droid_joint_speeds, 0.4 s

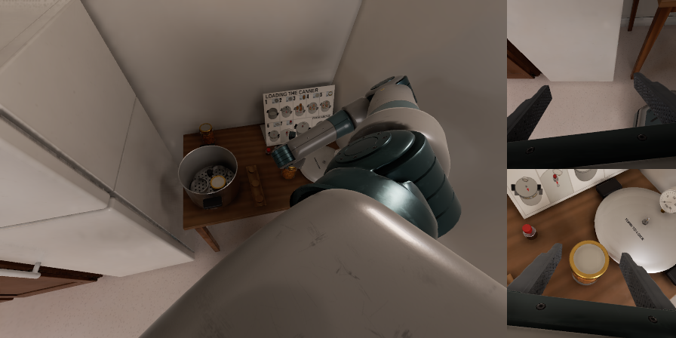R joints 35 73 -87 123 19 -91 -37, 361 -563 925, 18 -61 -77, -96 -28 0, 90. L joints -28 -2 43 130 53 -83 124, 315 373 921, 61 -27 -75, -40 -92 0, 128. Torso joints 923. Base. Head -44 56. Camera 103 -52 1636, 40 -39 -83, -70 -71 0

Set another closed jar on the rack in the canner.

[-0.07, -0.10, -0.03, -0.24, -0.08, 0.16, 0.00, 0.30, 0.00, 0.00, 0.00, 0.00, 0.00, 0.00, 0.00, 0.00, 0.000, 0.000, 0.000, 0.000, 0.00, 0.00]
